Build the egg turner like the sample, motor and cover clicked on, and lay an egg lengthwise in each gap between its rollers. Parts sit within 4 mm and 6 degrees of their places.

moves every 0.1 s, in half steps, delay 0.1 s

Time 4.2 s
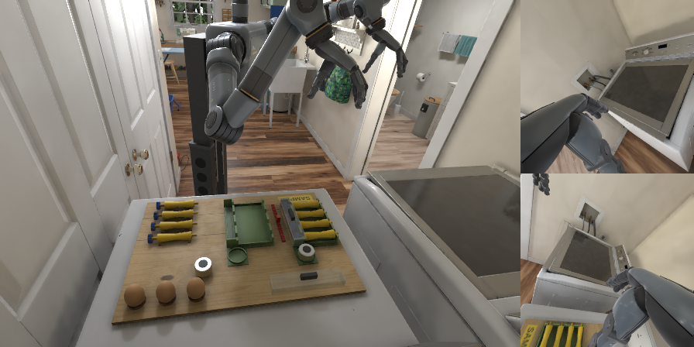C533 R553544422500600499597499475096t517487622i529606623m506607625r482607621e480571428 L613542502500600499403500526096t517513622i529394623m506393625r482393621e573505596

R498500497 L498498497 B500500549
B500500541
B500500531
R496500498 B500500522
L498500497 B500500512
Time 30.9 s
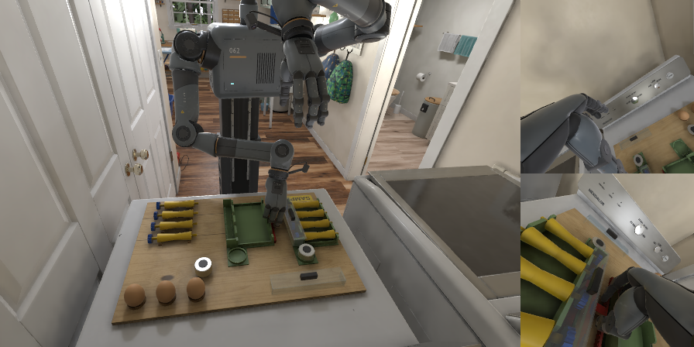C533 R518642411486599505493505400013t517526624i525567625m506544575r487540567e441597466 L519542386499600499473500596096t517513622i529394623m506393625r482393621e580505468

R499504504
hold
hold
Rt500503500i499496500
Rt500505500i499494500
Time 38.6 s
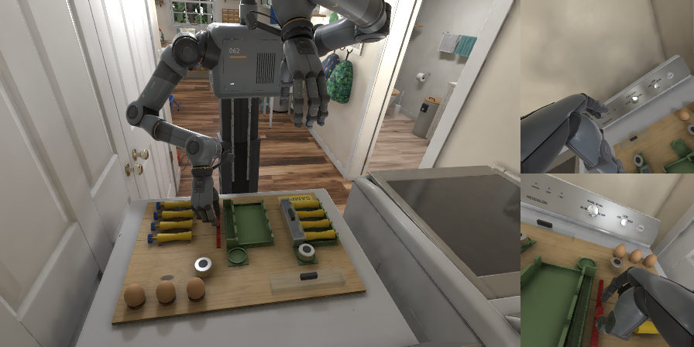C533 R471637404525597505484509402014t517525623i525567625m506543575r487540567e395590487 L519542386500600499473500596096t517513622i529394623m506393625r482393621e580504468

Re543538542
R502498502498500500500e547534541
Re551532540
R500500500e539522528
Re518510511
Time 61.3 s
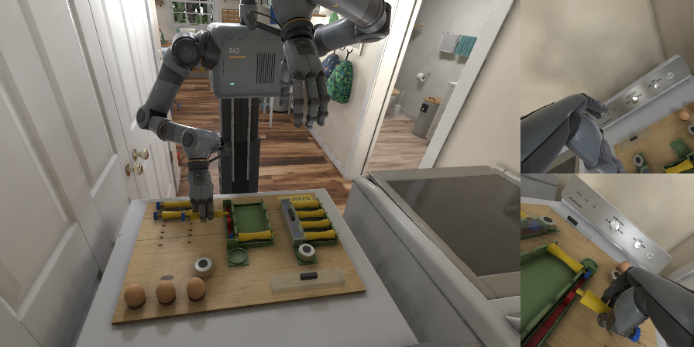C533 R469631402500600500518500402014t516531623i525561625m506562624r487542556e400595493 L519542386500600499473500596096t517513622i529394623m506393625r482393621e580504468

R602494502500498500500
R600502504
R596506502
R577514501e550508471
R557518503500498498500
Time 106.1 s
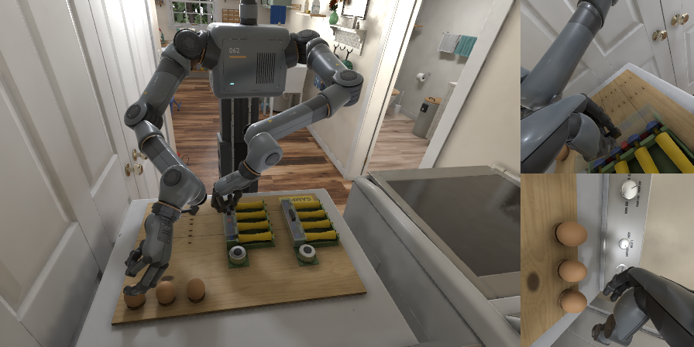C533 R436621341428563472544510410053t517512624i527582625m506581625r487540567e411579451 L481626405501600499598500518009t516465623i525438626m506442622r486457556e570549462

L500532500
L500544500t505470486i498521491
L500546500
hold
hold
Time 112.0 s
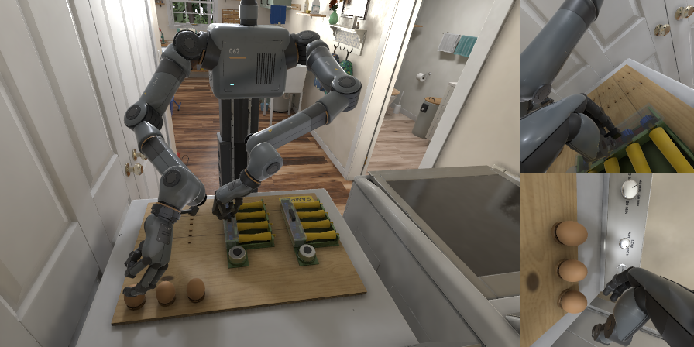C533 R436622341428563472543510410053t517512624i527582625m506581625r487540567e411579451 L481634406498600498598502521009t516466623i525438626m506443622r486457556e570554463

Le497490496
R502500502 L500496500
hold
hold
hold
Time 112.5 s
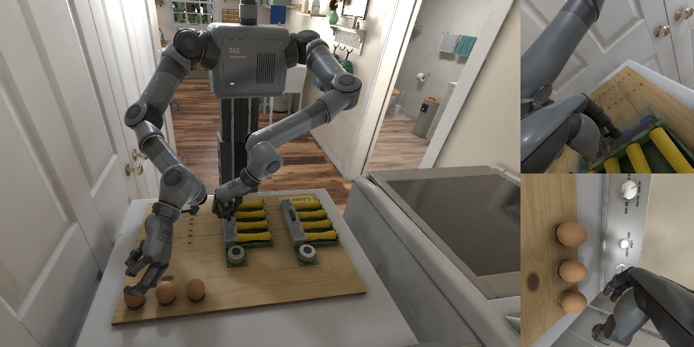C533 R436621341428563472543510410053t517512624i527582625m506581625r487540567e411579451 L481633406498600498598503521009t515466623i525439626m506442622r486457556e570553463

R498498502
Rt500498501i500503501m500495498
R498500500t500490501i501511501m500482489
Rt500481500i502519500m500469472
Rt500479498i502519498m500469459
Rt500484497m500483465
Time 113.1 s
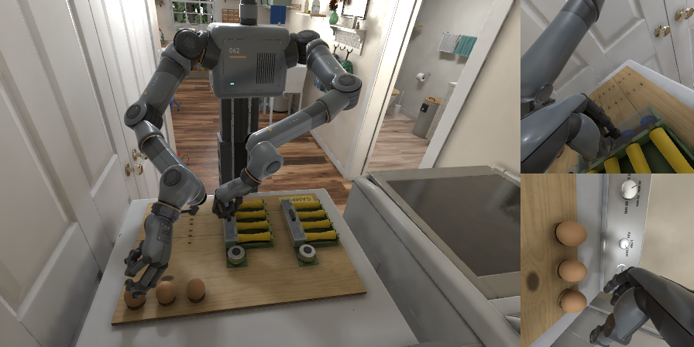C533 R436621341428563472544510410058t517503625i528593626m506562613r487540567e411579451 L481633406498600498598503521009t515466623i525439626m506442622r486457556e570553463

Rm500493479
Ri500503499m500499492
Rm500499496
hold
L500502502
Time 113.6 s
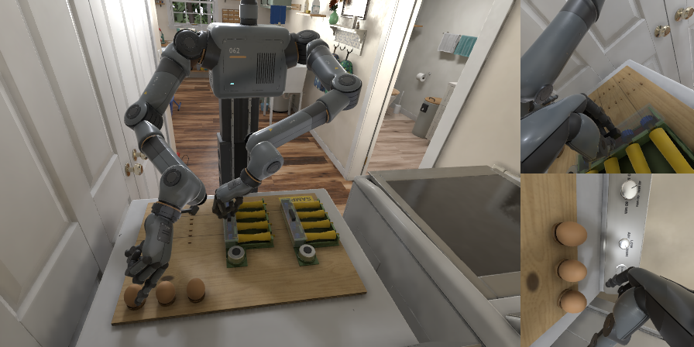C533 R436621341428563472544510410071t517487622i529604624m506544576r487540567e411579451 L481633406498600498598503521009t515466623i525439626m506442622r486457556e570553463

L500506502t504477491i499516494m500508496
Lt501492498i500506498m500503499
L500500500t500501500i500499500m500499500
Lt500501500i500498500
Lt500502500i500497500m500498500
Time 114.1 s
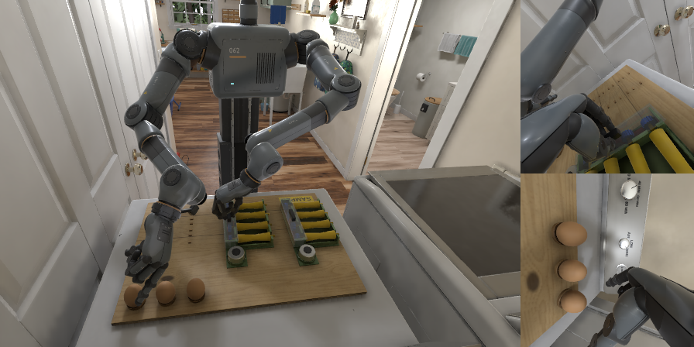C533 R436621341428563472544510410072t517487622i529605624m506544575r487540567e411579451 L481634406498600498598502521010t515467623i525439626m506442623r486457556e570553463

Lt500502500i500497500m500498500
Lt500506500i501494500m500494501r500501502
Lt501507500i501494499m500493501r500501505
Lt502507500i500497499m500495501r500501505
Lt502506501i500500499m500498501r500501505
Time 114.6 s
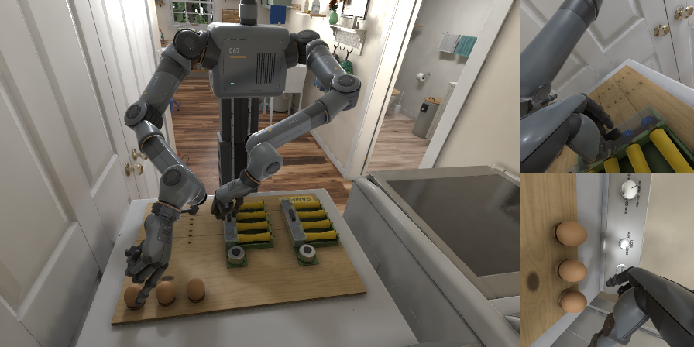C533 R436621341428563472544510410072t517487622i529605624m506544575r487540567e411579451 L481634406498600498598502521021t515471623i525432626m506435623r487458558e570553463

Rt501503501i500497501 L504496501t502504501r500501505
Rt500508502i499492501 L517474505t500499501r500501505
R506500501t500511502i499489501 L534448509t500497500i500501500
R536502508t500511501i499488500 L557440515
R569506515t500512500i499489500 L577446524
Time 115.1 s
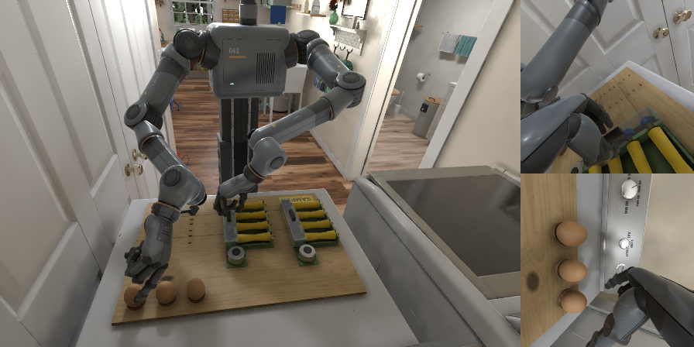C533 R436621341428563472543510410060t517494624i528597625m506544575r487540567e412579451 L485628407498600498598502521026t517475624i525432625m506433624r487459566e575550464

R594508517t500510500i499488500 L589454526e575462536
R604510517t500511500i500494500 L593462525e570464541
R607518519t500505500i500495500 L595466525e569470551
R600522518t500503500i500496500 L596472527e566476558
R580528515t500502500 L596480529e561478561
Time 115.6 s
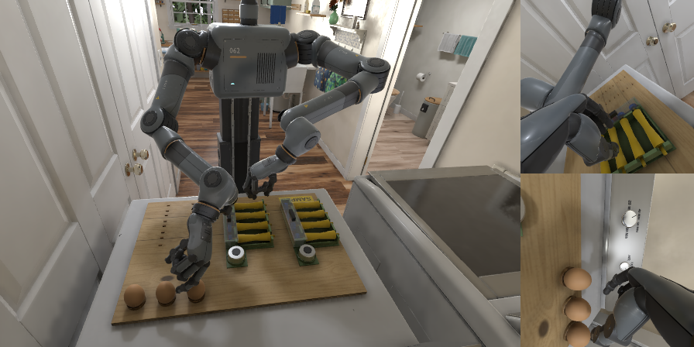C533 R460625346428563472543510410038t517509624i527584625m506544575r487540567e426582448 L508616413498600497598503521025t517474624i525433625m506433624r487459566e595540475

R555530513 L594486527502502500500e550480557
R530520507t500502500 L579498522
Ri500496500 L557510515
Rt500511499i499487498m500500497r500500498 L528510508
Rt499500500i500499500m500499500r500499500
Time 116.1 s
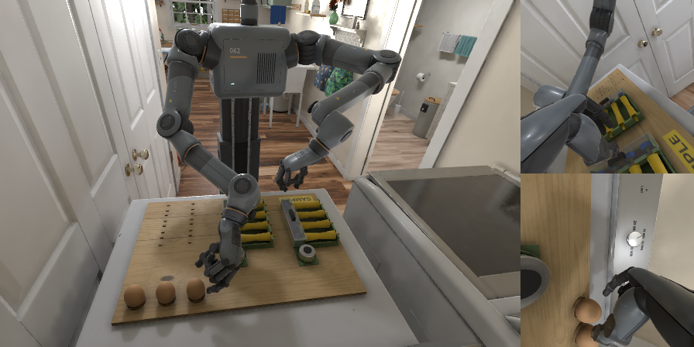C533 R474630348428563472543510410034t517512624i526579625m506544575r487540567e436583447 L530614419498600498598503520025t517474624i525433625m506433624r487459566e607537488

Rt500499500i501505500m500500501r500500501 L500500500
Ri501508501r500500501
hold
R498502500
R491520497
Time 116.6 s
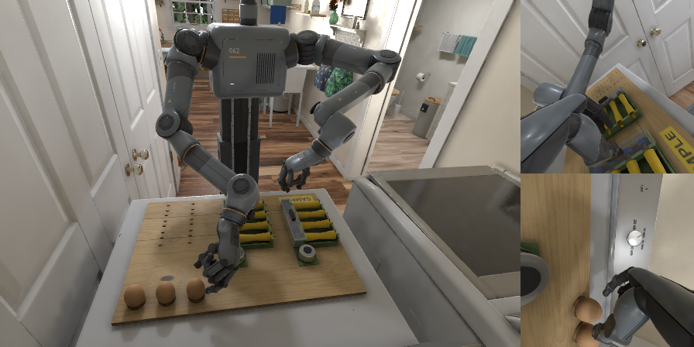C533 R473630348428563472543510410033t517513624i527580625m506544575r487540567e436583447 L531614419498600498598502520025t517474624i525433625m506433624r487459566e607537489

R483538495
R483542493
R485536494
R493522497
hold
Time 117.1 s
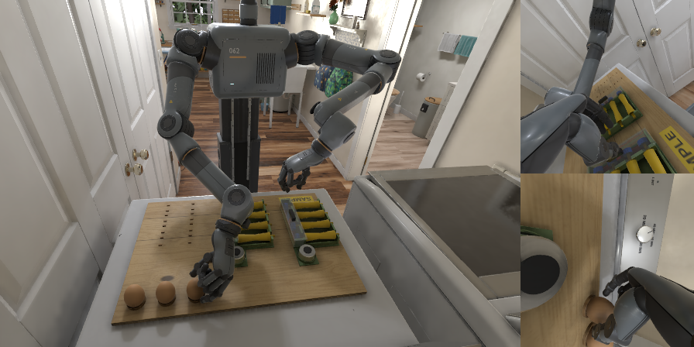C533 R470637347428563472543510410033t517513624i527580625m506544575r487540567e437584448 L531614419498600498598502520025t517474624i525433625m506433624r487459566e607537489

hold
Rt500505500i500497500
Rt500507500i500495500
hold
Rt500505500i500495500
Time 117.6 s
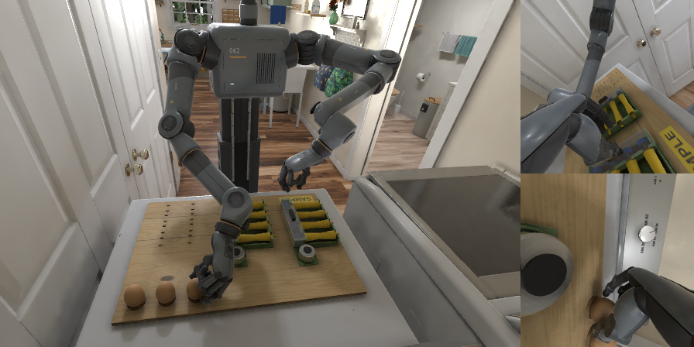C533 R470639347428563472543510410028t517516624i526578625m506544575r487540567e437584448 L531614419498600498598502520025t517474624i525433625m506433624r487459566e607537489

Rt499500500i500495500
Rt500499500i500495500
Rt500502499i500497499m500500499
Rt501508499i500495499m500500498r500500498
Rt501513498i499492498m500500497r500500497
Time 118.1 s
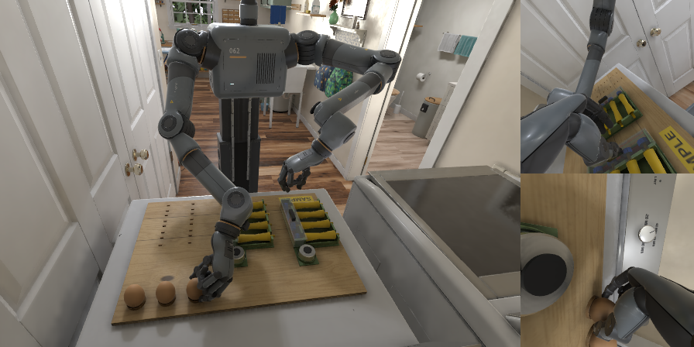C533 R470639347428563472544510410024t517517624i526572625m506544575r487540567e437584448 L531614419498600498598502520025t517474624i525433625m506433624r487459566e607537489

Rm500500497
Rt501511498i499490498m500500497r500500497
Rm500500497r500500497
Ri499489498m500500497
Rm500500497r500500497
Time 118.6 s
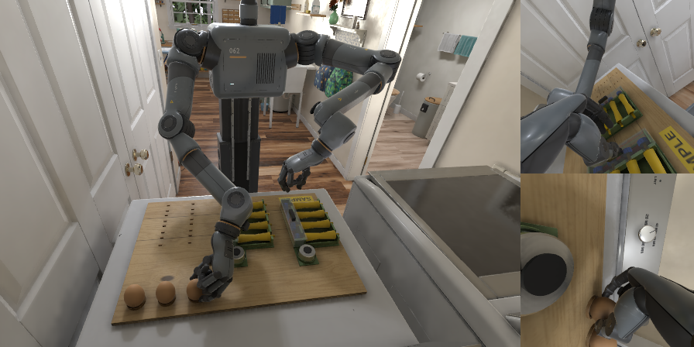C533 R470639347428563472543510410021t516521623i526572625m506544570r487540562e437584448 L531614419498600498598502520025t517474624i525433625m506433624r487459566e607537489

hold
R500498502502500500500t502510499m500500497r500500497
R503484508503500493500
R506468513504502485500e470498501
R509464519506504477500t503510498m500500497r500501499
R512464524509506470500
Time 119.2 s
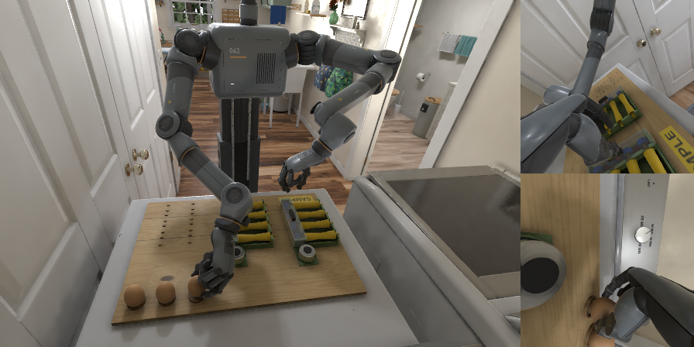C533 R471636348431567473544509410021t516521624i526572625m506544566r487540558e434584448 L531614419498600498598502520025t517474624i525433625m506433624r487459566e607537489

R515468532511506466500
R520470537511504466500m500501499r500501499
R523472543511504466500
R526474546511506466500
R529478550511506466500
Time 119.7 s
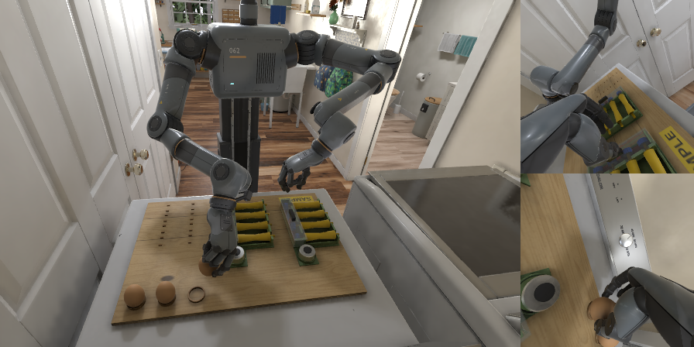C533 R476629357454587482542504409022t517521623i526572625m506545563r487542557e426587453 L531614419498600498598502520025t517474624i525433625m506433624r487459566e607537489

R531480552511506466500
R529482556511506466500
R529486556511504466500
R531490554511504466500
R531492554511506466500
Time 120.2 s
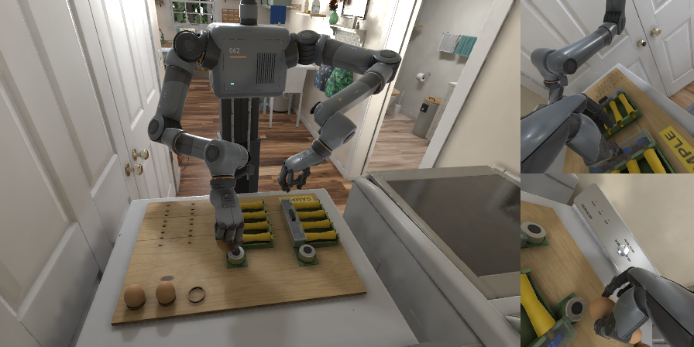C533 R485624372484598492538499408022t517520623i526572625m506545563r487542557e422593463 L531614419498600498598502520025t517474624i525433625m506433624r487459566e607537489

R529494554513506465500
R527498552513504465500
R526502546511504466500
R523506543511504466500
R518510538511504466500
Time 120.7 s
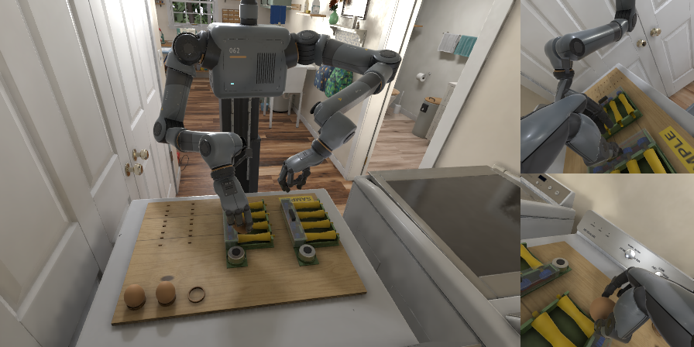C533 R494623386517599502534496406022t517520623i526572625m506545563r487542557e422599476 L531614419498600498598502520025t517474624i525433625m506433624r487459566e607537489

R516514534511506466500
R512516526511506466500
R507520519511504468500
R502520510508504472500
R499518506507504479500
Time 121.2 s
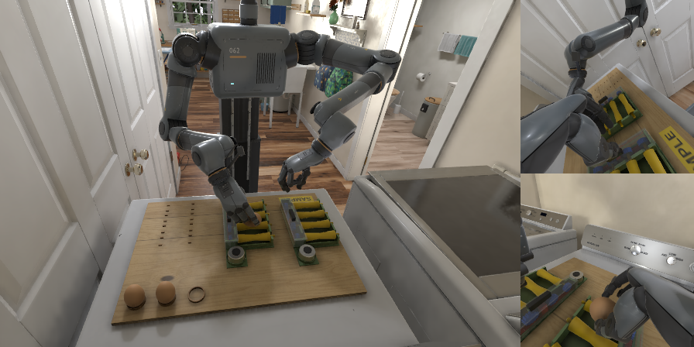C533 R499627394547588510528496404022t517520623i526572625m506545563r487542557e421603488 L531614419498600498598502520025t517474624i525433625m506433624r487459566e607537489

R500508502504502487500
hold
R500500500
hold
R500502500
R498514500498502500500
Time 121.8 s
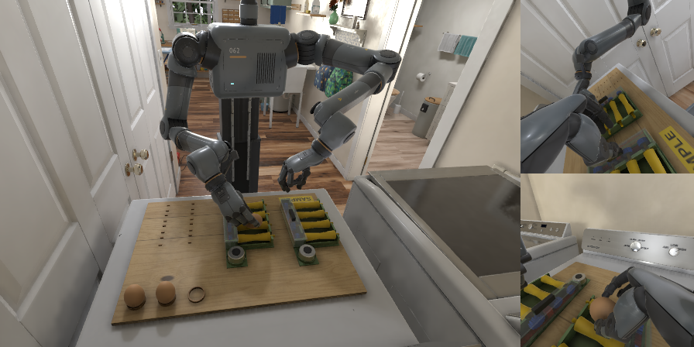C533 R499629395556582512526496404022t517520623i526572625m506545563r487542557e421603491 L531614419498600498598502520025t517474624i525433625m506433624r487459566e607537489

R496528501498504500500
R496530501
R498522498500502500500
R500512498
R500506500
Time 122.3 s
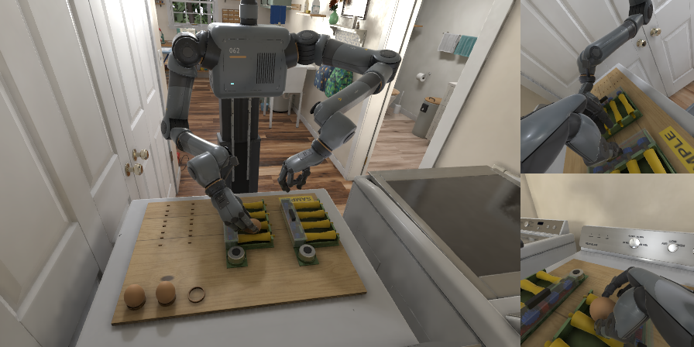C533 R499634395556582510525495403022t517521623i526572625m506545563r487542557e422604492 L531614419498600498598502520025t517474624i525433625m506433624r487459566e607537489

hold
hold
R500500500
hold
hold
hold
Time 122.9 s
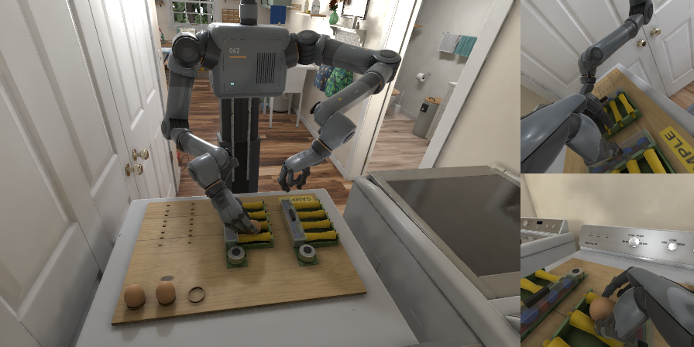C533 R499636395556582510524495403022t517520623i526572625m506545563r487542557e422604493 L531614419498600498598502520025t517474624i525433625m506433624r487459566e607537489

Rt501505499i500495499
Rt500499500i500499500
Ri500501500
Rt500499500i500502500
Rt500498500i500502500
Ri500502500
hold
Rm500499504r500499503
Rm500500506r500499505
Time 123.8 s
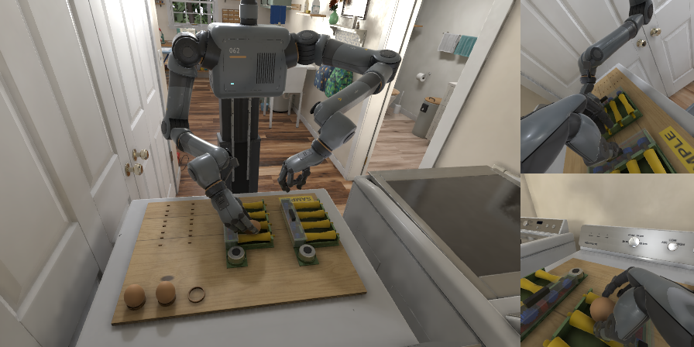C533 R499636395556582510524495403027t517517623i526575625m506545563r487542557e422604493 L531614419498600498598502520025t517474624i525433625m506433624r487459566e607537489

Rm500500506r500498506
Rm500500506r500499506
Rm500500505r500500505
R498492498497500505500m500499505
R491476495494498513500
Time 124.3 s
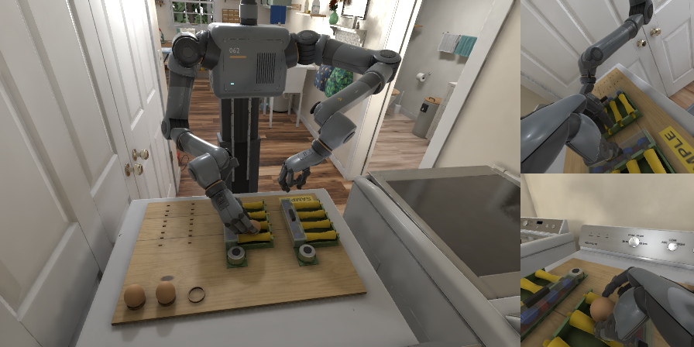C533 R499636395556582510524495403027t517517623i526575625m506544572r487540565e422604493 L531614419498600498598502520025t517474624i525433625m506433624r487459566e607537489

R486468490489496522500t500496500i500505500r500500501
R481470481484496529500
R475476474483496533500
R472482466483496533500
R467484461481496534500
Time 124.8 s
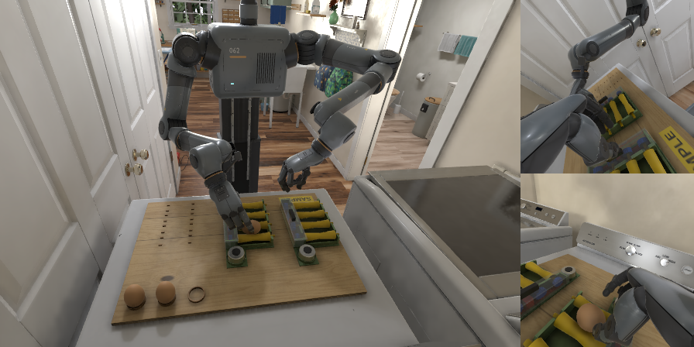C533 R494629391537593502528490405032t517513623i527580625m506544575r487540567e420602488 L531614419498600498598502520025t517474624i525433625m506433624r487459566e607537489

R463488458483496533500
R458490452483496535500
R457492450482496535500
R457496448481496534500
R454498445481496534500
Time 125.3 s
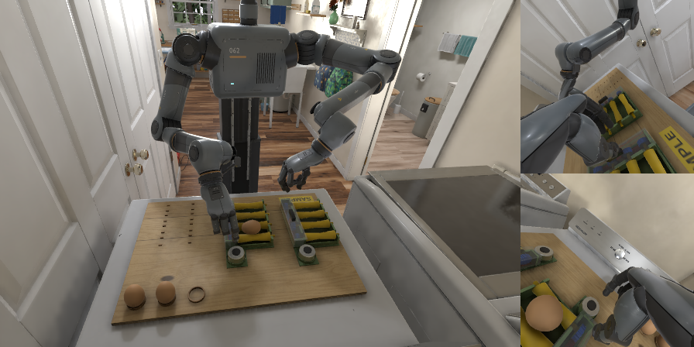C533 R484626379509599488535486407032t517513623i527580625m506544575r487540567e417599478 L531614419498600498598502520025t517474624i525433625m506433624r487459566e607537489

R454500445483496533500
R454502445483496535500e488480463
R457504446481496534500
R457506448481496534500
R460508452483496533500
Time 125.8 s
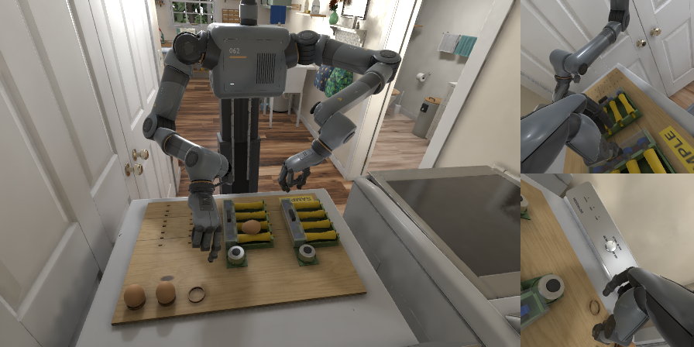C533 R469626362476592470544483412032t517513623i527580625m506544575r487540567e415594469 L531614419498600498598502520025t517474624i525433625m506433624r487459566e607537489

R462508456481496534500
R467512461481496534500
R470514464481496534500
R475516470483496533500
R482516479483496533500
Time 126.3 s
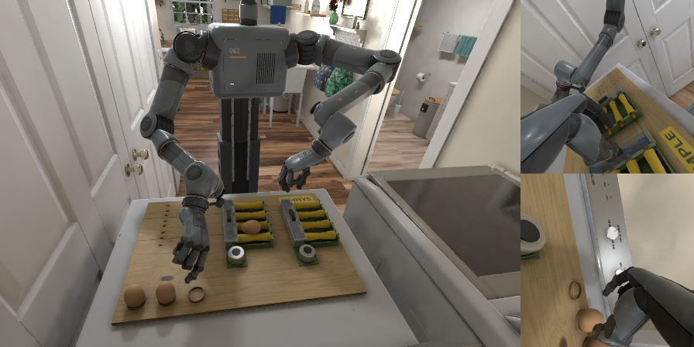C533 R458628350450574456552485416032t517513623i527580625m506544575r487540567e416591463 L531614419498600498598502520025t517474624i525433625m506433624r487459566e607537489

R490516486483496531500
R495514493486496525500
R498508498491496518500
hold
hold
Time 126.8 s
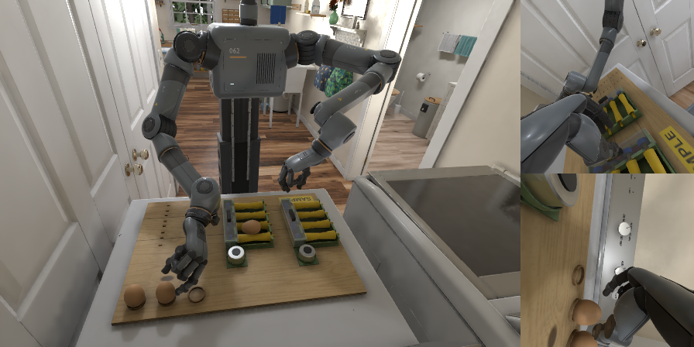C533 R455631346435553445558488420032t517513623i527580625m506544575r487540567e418591461 L531614419498600498598502520025t517474624i525433625m506433624r487459566e607537489

R494518499502502498500
R487536496
R489540494502502498500
R491534493
R495520497
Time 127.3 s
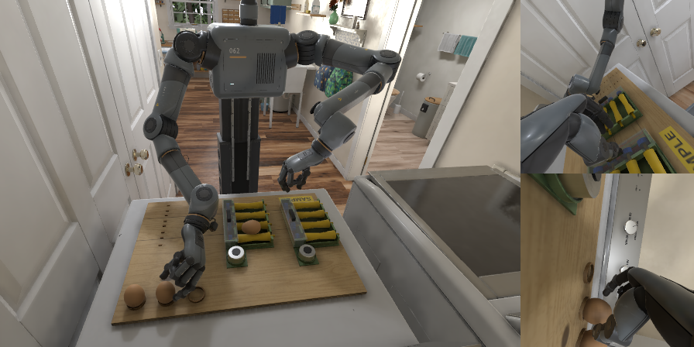C533 R453637345435553446557488419032t517513623i527580625m506544575r487540567e420591461 L531614419498600498598502520025t517474624i525433625m506433624r487459566e607537489

R498506500
hold
Rt500504500i500497500
Rt500506500i499495500
Rt500506500
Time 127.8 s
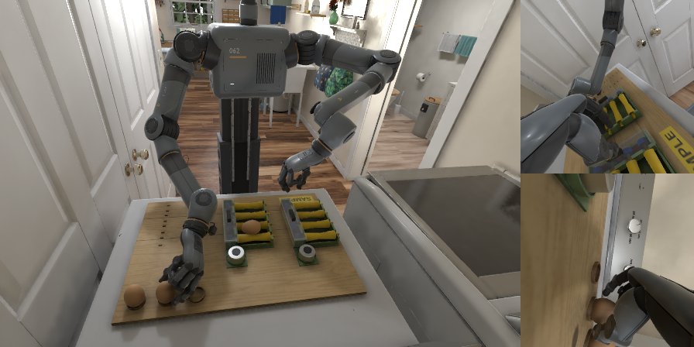C533 R452639345435554446557488419032t517514623i527580625m506544575r487540567e420591461 L531614419498600498598502520025t517474624i525433625m506433624r487459566e607537489

Rt500504500i499495500
Rt500503500i499494500
Rt500503500
Rt500503500
Ri500497499
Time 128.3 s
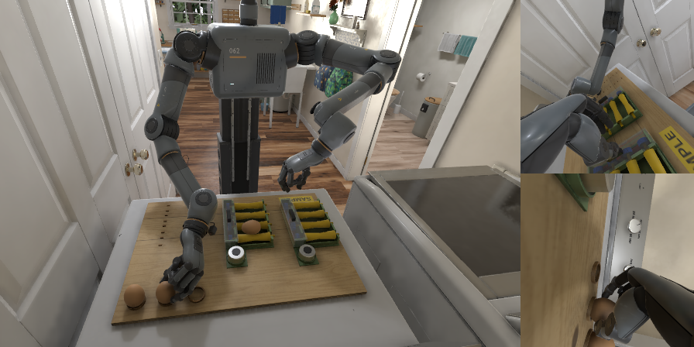C533 R452639345435554446557488419022t517519624i526572625m506544575r487540567e420591461 L531614419498600498598502520025t517474624i525433625m506433624r487459566e607537489

Rt501506499i500493498m500500498r500500498
Rt501510498i499489497m500500497r500500497
Ri499490498
Rt501511498i499490498m500500497r500500497
Rm500500497r500500497
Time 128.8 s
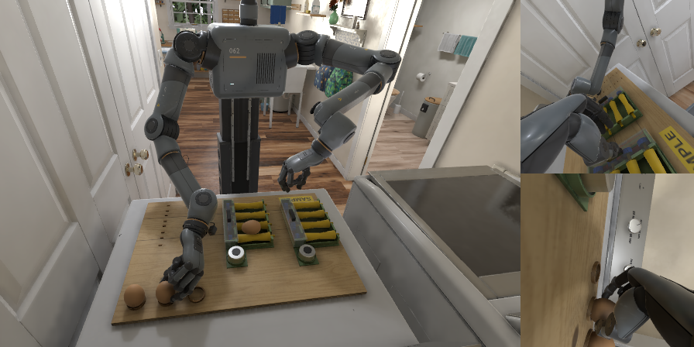C533 R452639345435554446557488419020t516520623i526570625m506544572r487540564e420591461 L531614419498600498598502520025t517474624i525433625m506433624r487459566e607537489

Rm500500497
Rm500500497r500500497
R500496502
R505482507501500494500m500500497r500500497e486496502
R510466514504502485500
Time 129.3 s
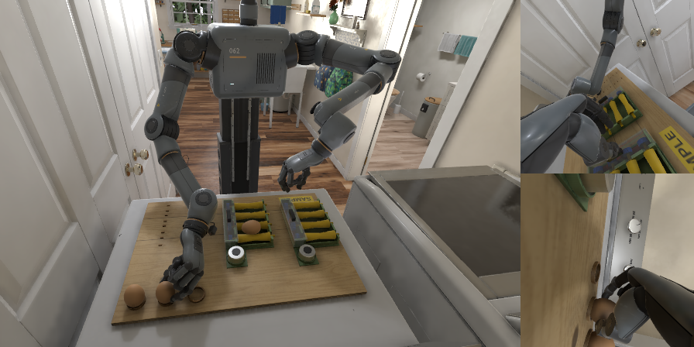C533 R452639345435554446557488419020t516521623i526570625m506544568r487540560e420591461 L531614419498600498598502520025t517474624i525433625m506433624r487459566e607537489

R516460526508504476500m500500497r500501498
R522462533509504470500
R527462542509506466500
R532464549511506466500t502510499m500501499r500501499
R539466554511506466500
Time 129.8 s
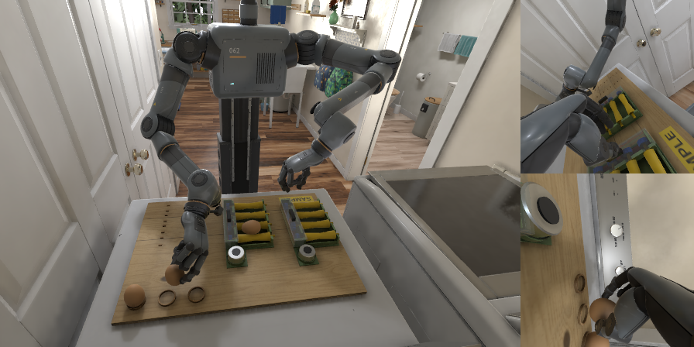C533 R458630353448570452551481416020t516521623i526570625m506544564r487541557e415593466 L531614419498600498598502520025t517474624i525433625m506433624r487459566e607537489

R542468560511506466500
R545470566511506466500
R546472567511506468500
R546476569511506468500
R548480571511504466500e505516542
